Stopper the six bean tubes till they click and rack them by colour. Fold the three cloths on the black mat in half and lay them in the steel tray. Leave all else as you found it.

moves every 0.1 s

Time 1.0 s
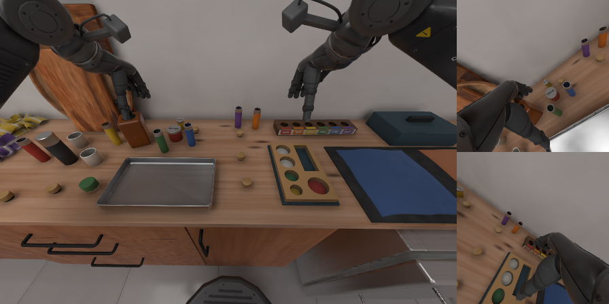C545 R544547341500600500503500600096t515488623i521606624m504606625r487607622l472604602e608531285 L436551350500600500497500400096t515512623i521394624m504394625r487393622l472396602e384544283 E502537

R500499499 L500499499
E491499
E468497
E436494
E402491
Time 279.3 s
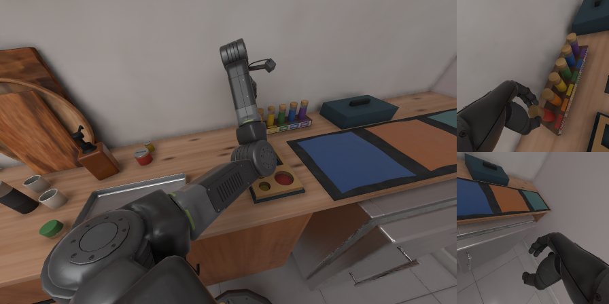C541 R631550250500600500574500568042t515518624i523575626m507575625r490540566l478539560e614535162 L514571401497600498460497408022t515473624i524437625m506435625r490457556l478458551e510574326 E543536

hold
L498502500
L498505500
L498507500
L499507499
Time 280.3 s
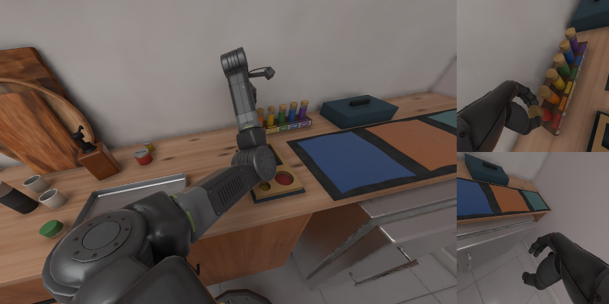C541 R631550250500600500574500568042t515518624i523575626m507575625r490540566l478539560e614535162 L514576401497600498460497408022t515473624i524437625m506435625r490457556l478458551e510578325 E543536

Lt501486496i499505499
hold
hold
L499498500t500493498i500502499m500504498
L499497500t499500500i500500499m500501500
Lt500501500i500499500m500499500
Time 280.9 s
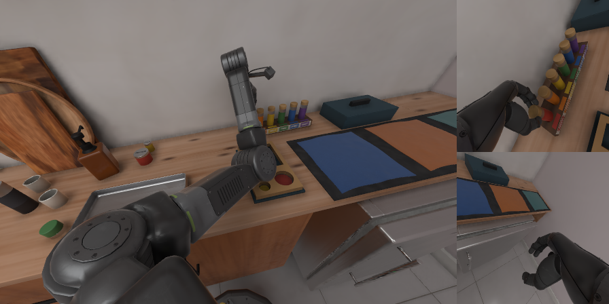C541 R631550250500600500574500568042t515518624i523575626m507575625r490540566l478539560e614535162 L514576401497600498460497408024t515474624i524437625m506435625r490457556l478458551e510577325 E543536

Lt500501500i500498500m500498500
Lt500502500i500498500m500498500
Lt500502500i500497500m500497500
L498498500t500507500i500491500m500492500r500500503l501502502
L498497500i500491500r500501504l500501502
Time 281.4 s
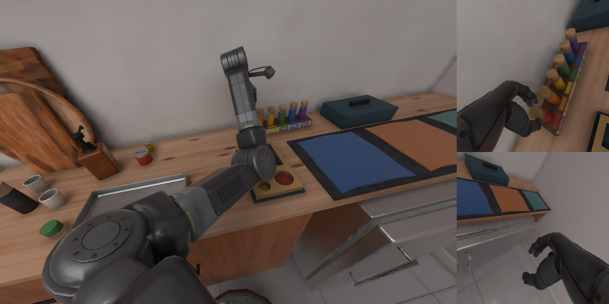C541 R631550250500600500574500568042t515518624i523575626m507575625r490540566l478539560e614535162 L514575401497600498460497408036t515480624i524429625m506428625r490458558l478459552e510577325 E543536

L498492499t500504500r500502507l501502506
L499487499l500500504
L499481500r500500503l500500502
L499479500r500500502l500500502
L499485500r500500502
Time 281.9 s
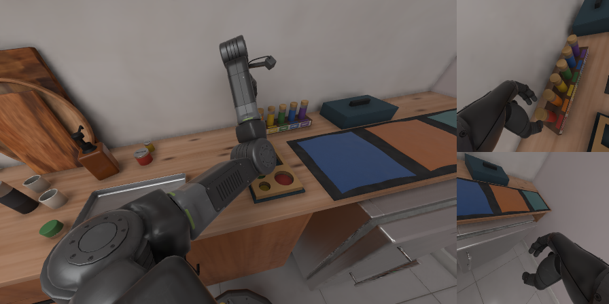C541 R631550250500600500574500568042t515518624i523575626m507575625r490540566l478539560e614535162 L514568401497600498461497408042t514482624i524425625m506425625r490459564l478460557e509573327 E543536

hold
Lr500500502l500500501
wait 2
L499493496l501501501
L501487493
L503480488
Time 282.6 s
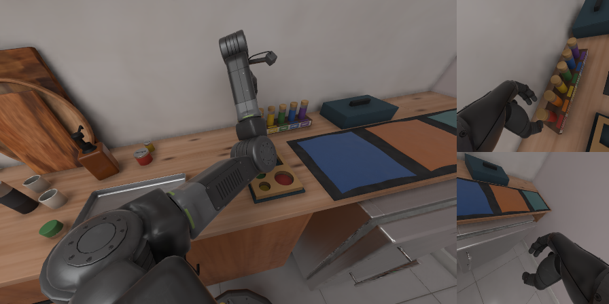C541 R631550250500600500574500568042t515518624i523575626m507575625r490540566l478539560e614535162 L515565400497600498460497408042t514482624i524425625m506425625r490459566l479461560e510570327 E543536

L505477483
L506477480
L508478477500501500500e504495497
L509481476500503500500e509494493
L510483475500504499500e517488485
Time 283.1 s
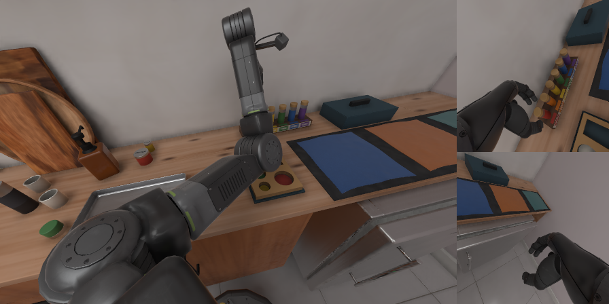C541 R631550250500600500574500568042t515518624i523575626m507575625r490540566l478539560e614535162 L518555391497600498459497409042t514482624i524425625m506425625r490459566l479461560e513567325 E543536

L512484473500505499500e525483476
L513484472500506499500e526481472
L513487470500507499500e525483471
L514488470501508499500e523485470
L514491471501508499500e520488470
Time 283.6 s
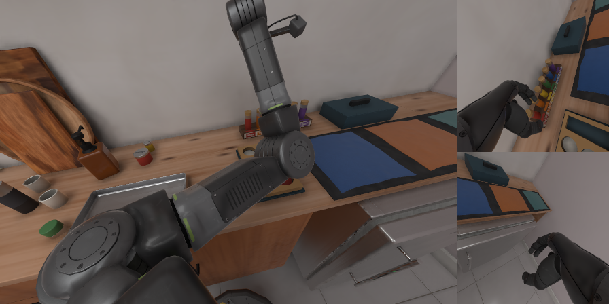C541 R631550250500600500574500568042t515518624i523575626m507575625r490540566l478539560e614535162 L525549377499600499450499414042t514482624i524425625m506425625r490459566l479461560e525559312 E543536

L513494474501507499500e516490473
L509497479500506499500e512494479
L506499485500504500500e508497485
L502499493
L500498498500501500500
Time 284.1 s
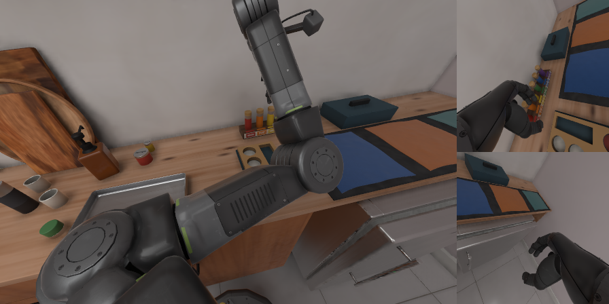C541 R631550251500600500574500568042t515518624i523575626m507575625r490540566l478539560e614535163 L530548368500600500443500418042t514482624i524425625m506425625r490459566l479461560e530556303 E543536

hold
hold
hold
B500499501
B501494505
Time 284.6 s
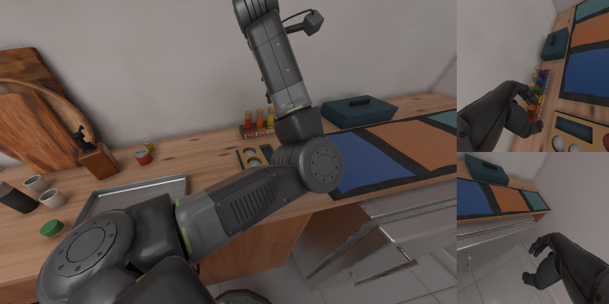C541 R631550250500600500574500568042t515518624i523575626m507575625r490540566l478539560e614535162 L531548368500600500442500419042t514482624i524425625m506425625r490459566l479461560e530556303 E543536

B503487512
B504480519
B506474525
B507468530
B509463535
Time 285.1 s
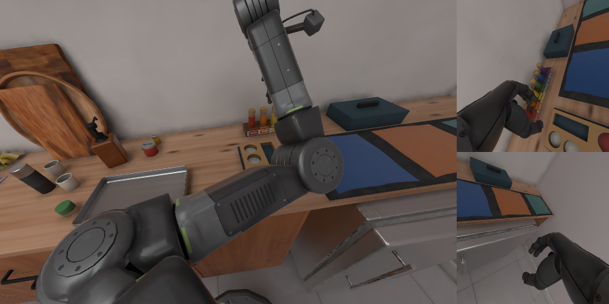C541 R631550251500600500574500568042t515518624i523575626m507575625r490540566l478539560e612535162 L531548368500600500442500419042t514482624i524425625m506425625r490459566l479461560e530556303 E543536

B510458540
B512453545
B513449549
B514444554
B515442556
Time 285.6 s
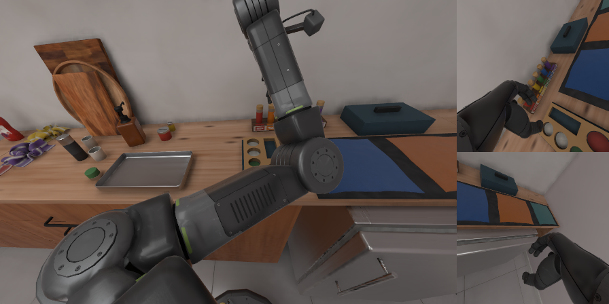C541 R631550251500600500574500568042t515518624i523575626m507575625r490540566l478539560e610535162 L531548368500600500442500419042t514482624i524425625m506425625r490459566l479461560e530556304 E543536

B516438559
B517436561
B517436562
B517436562
B517436562
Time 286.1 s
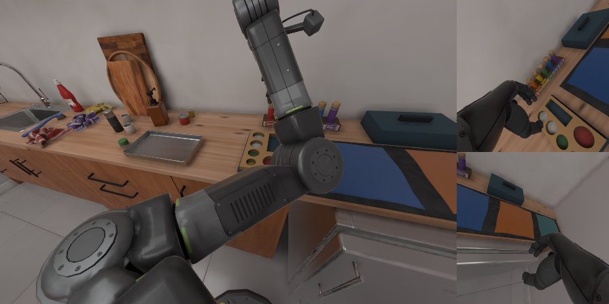C541 R631550251500600500574500568042t515518624i523575626m507575625r490540566l478539560e609535162 L531547368500600500442500419042t514482624i524425625m506425625r490459566l479461560e529556304 E543536

B516437560
B516438560
B515440557
B515442555
B514446552
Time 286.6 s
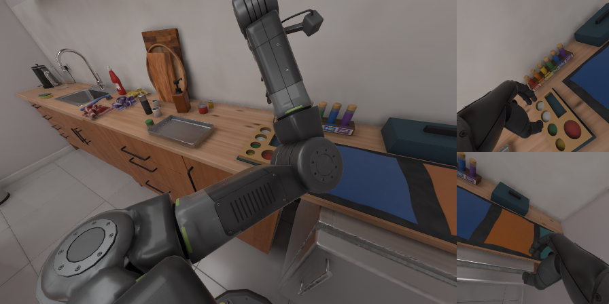C541 R630550251500600500574500568042t515518624i523575626m507575625r490540566l478539560e610535162 L531547368500600500442500419042t514482624i524425625m506425625r490459566l479461560e529556304 E543536

B512451547
B511455543
B510460539
B508466533
B506471527
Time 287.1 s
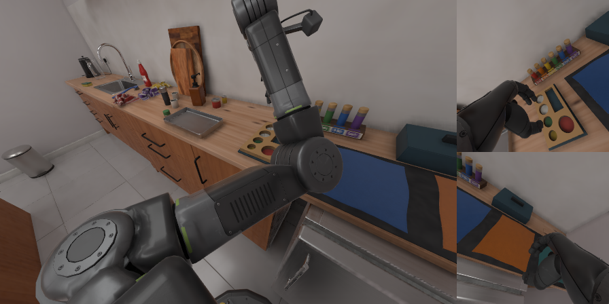C541 R630550251500600500574500568042t515518624i523575626m507575625r490540566l478539560e611535163 L530548368500600500442500419042t514482624i524425625m506425625r490459566l479461560e529556304 E543536

B505477521
B504484515
B502491509
hold
hold
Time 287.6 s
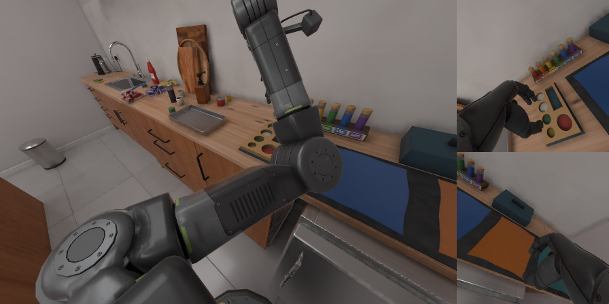C541 R630550251500600500574500568042t515518624i523575626m507575625r490540566l478539560e613535163 L530548368500600500442500419042t514482624i524425625m506425625r490459566l479461560e530556303 E543536

hold
hold
hold
E496500
R498498500 L498499500 E477500
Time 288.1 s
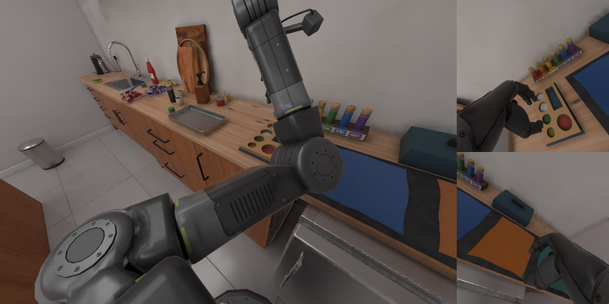C541 R630550252500600500573500568042t515518624i523575626m507575625r490540566l478539560e614535163 L529547368500600500443500418042t514482624i524425625m506425625r490459566l479461560e530556303 E543536

E446500
E412500
E387500
E378500
E386500
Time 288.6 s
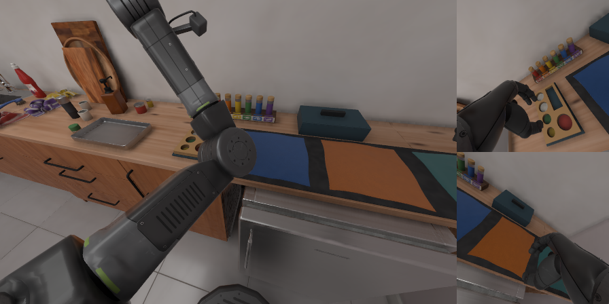C543 R604549311499600500531500595042t515518624i523575626m507575625r490540566l478539560e632535226 L460547365500600500489500401042t514482624i524425625m506425625r490459566l479461560e491555308 E514536

E413500
E448500
hold
hold
hold
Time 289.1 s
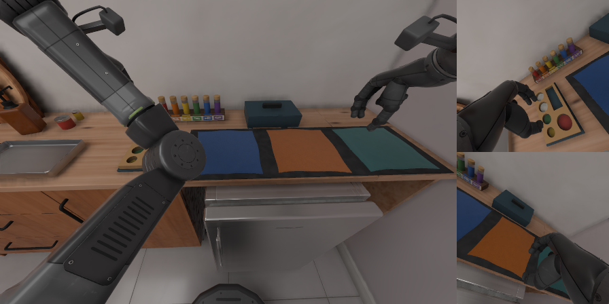C543 R582549333499600500508500600042t515518624i523575626m507575625r490540566l478539560e630534257 L429547352500600500513500401042t514482624i524425625m506425625r490459566l479461560e473555304 E500536

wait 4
L498497500501499500500
L496492501504498500500e497500501
L494484502507496499500e491501503
L492476503511494499500e486501505
L491469504514493499500e483501506
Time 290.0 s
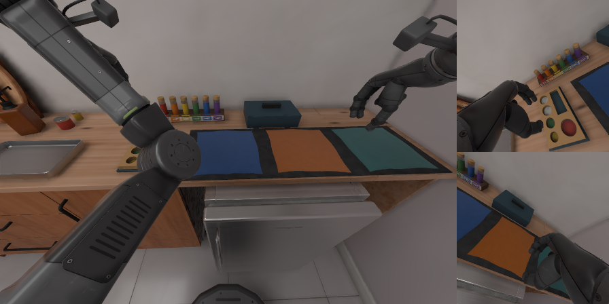C543 R582549334499600500508500600042t515518624i523575626m507575625r490540566l478539560e630534258 L427542353500600508518508402042t514482624i524425625m506425625r490459566l479461560e470555305 E500536

L491463505517493499500e480501506
L493456504519493499500e476501506
L496451503521493498500e472501506
L502450501522495498500e468502506
L509450499522497498500e464503506
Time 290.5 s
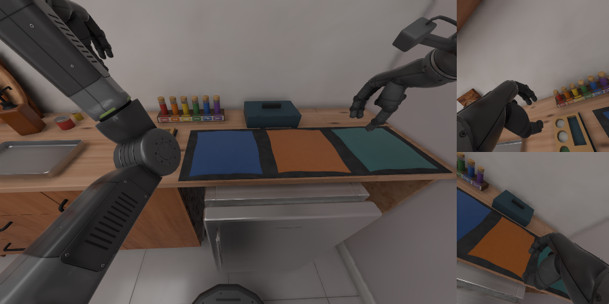C543 R582549334499600500508500600042t515518624i523575626m507575625r490540566l478539560e630535258 L425520357499592539529538412042t514482624i524425625m506425625r490459566l479461560e457556308 E500536

L517452498522500498500e462503504
L525458497520503498500e460503502
L534468497516506499500e457503500
L541482497511509499500e454504498
L547498499505511499500e456503496
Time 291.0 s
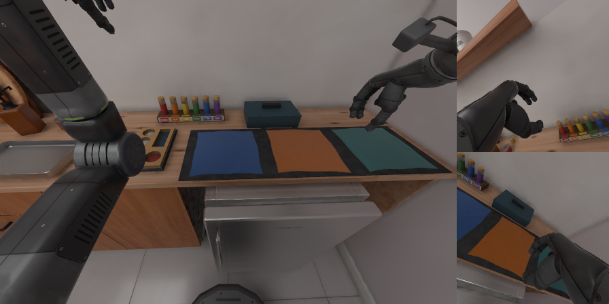C543 R582549334499600500508500600042t515518624i523575626m507575625r490540566l478539560e630535258 L439502357503577564525562425042t515482624i524425625m506425625r490459566l479461560e437557309 E500536

L550513501500512500500e458501494
L550527503494513502500e461500493
L548538505490513504500e465497492
L543546506486512506500e469493491
L537551507484511507500e473491491
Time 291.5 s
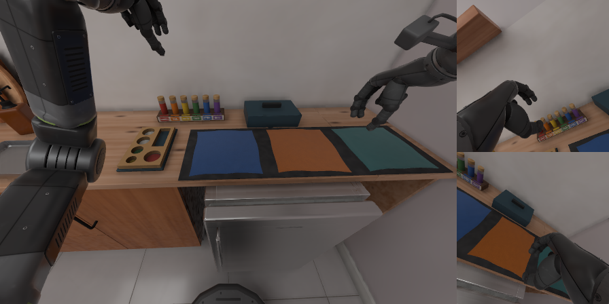C543 R582549333499600500508500600042t515518624i523575626m507575625r490540566l478539560e630534257 L463516359510583554507554416042t515482624i524425625m506425625r490459566l479461560e419555305 E500536

L530553507483510508500e478489492
L522552507483508508500e482489493
L514550507483507507500e486488494
L508548506483505506500e488489494
L502546504484503505500e488491494
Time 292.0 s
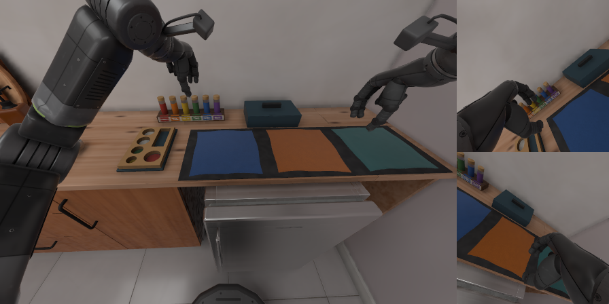C543 R582549333499600500508500600042t515518624i523575626m507575625r490540566l478539560e630534257 L474542362504596527491527404042t515482624i524425625m506425625r490459566l479461560e411550301 E500536

L497540502486501504500e489490494
L494536501487500502500e491492495
L493530501488499501500e492493495
L493526500490499500500e495495497
L492520500492499500500e495496497
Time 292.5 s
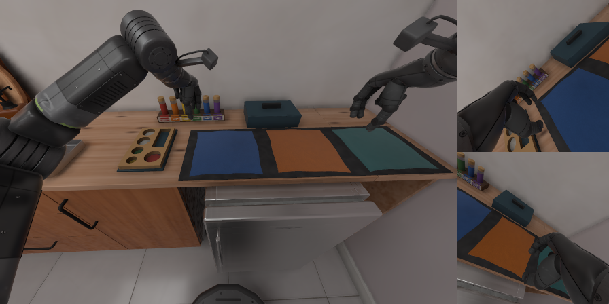C543 R582549334499600500508500600042t515518624i523575626m507575625r490540566l478539560e630535257 L472560362500600505490505401042t515482624i524425625m506425625r490459566l479461560e407546299 E500536

L494514500495499500500e495497497
L496508499497499500500
hold
L498499499
hold
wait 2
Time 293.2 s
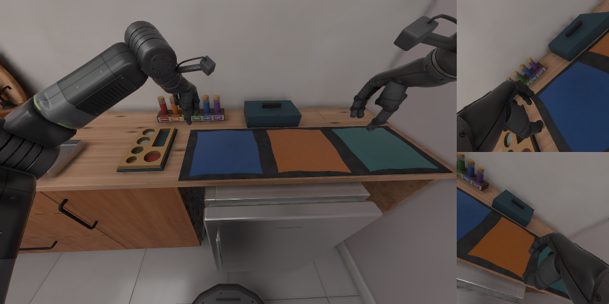C543 R582549333499600500508500600042t515518624i523575626m507575625r490540566l478539560e630535257 L470564362500600500491500400042t515482624i524425625m506425625r490459566l479461560e405546298 E500536

R493499502500499500500t500496500i500504500m500504500 L499501499t500504500i500495500m500495500
R486500506t500494500i500507500m500507500 L500503499t500506500i500493500m500494500
R476502511500498500500 L500507499
R470503515500497499500 L499509500500499500500
R464506519500496499500 L499512500
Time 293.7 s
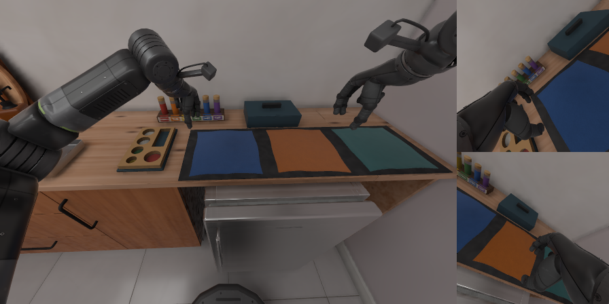C543 R573550338500600500505500600054t515513624i523581626m507582625r490540566l478539560e626532263 L470567362500600500492500400054t514488624i524419625m506419625r490459566l479461560e405547298 E500536

R461508521501496500500 L500513500
R460511521501496500500 L500514499
R461512519500496500500e479492526 L500514499500499500500
R462515518500497500500 L500515499
R464516518501497500500 L500514500
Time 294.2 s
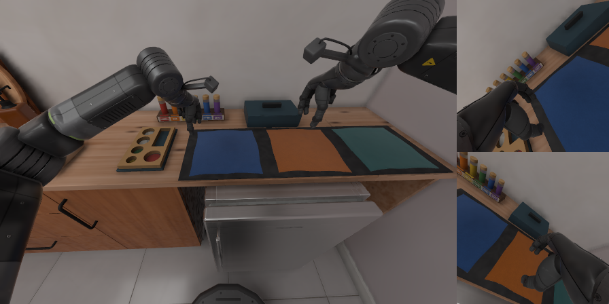C543 R554557348500600500498500600054t515512624i523582626m507582625r490540566l478539560e617528276 L471575362500600500493500400054t514488624i524418625m506419625r490459566l479461560e405551298 E500536

R467518517501497500500 L500514500
R469519516500497500500 L500514500
R471520515500497500500 L501514499500499501500
R472522515500497500500 L500514499e499504499
R474523513501497500500 L500515499
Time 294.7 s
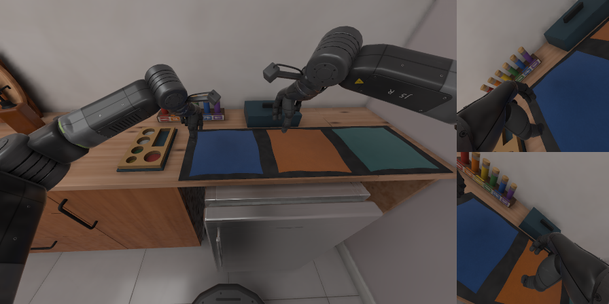C543 R540567357501600499493501600054t515512624i523582626m507582625r490540566l478539560e607530287 L471582363499600500494500400054t514488624i524418625m506419625r490459566l479461560e404554298 E500536

R476524512501497501500 L500514499
R478525511 L500515498
R480525511500498500500 L500514499
R481526509500498500500 L500515499
R483529508500498500500 L500514499
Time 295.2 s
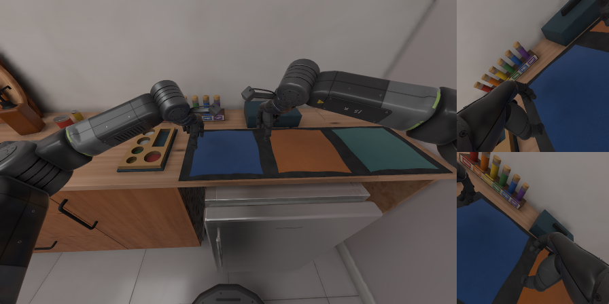C543 R530580362500600500489500599054t515512624i523582626m507582625r490540566l478539560e600534294 L471590363499600500494500400054t514488624i524418625m506419625r490459566l479461560e404558297 E500536

R486531507501498500500 L499513499
R489530506 L500511499
R492526504 L500509499
R494522502 L500508499
R496516501 L500505499
